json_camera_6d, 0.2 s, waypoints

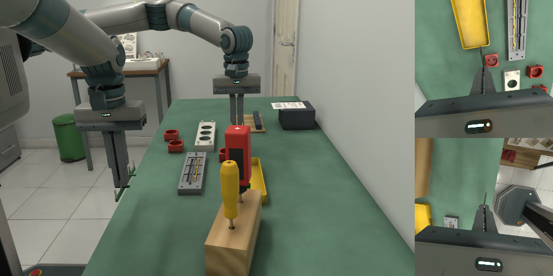R -183 87 730, 5 93 37, -100 2 7, 4. L 86 -19 1003, 4 93 37, -100 2 7, 4. Base. Camera 443, -4 -93 -37
{"right": {"position": [-0.183, 0.087, 0.730], "rotation": [-0.060, 0.374, -0.926, -0.997, 0.023, 0.074], "gripper": 0.004}, "left": {"position": [0.086, -0.019, 1.003], "rotation": [-0.055, 0.370, -0.928, -0.998, 0.016, 0.065], "gripper": 0.004}, "base": [0.000, 0.000, 0.000]}

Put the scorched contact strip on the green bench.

{"right": {"position": [-0.183, 0.088, 0.730], "rotation": [-0.074, 0.378, -0.923, -0.996, 0.014, 0.085], "gripper": 0.000}, "left": {"position": [0.121, -0.020, 1.029], "rotation": [-0.050, 0.372, -0.927, -0.998, 0.022, 0.063], "gripper": 0.000}, "base": [-0.001, 0.000, 0.000]}
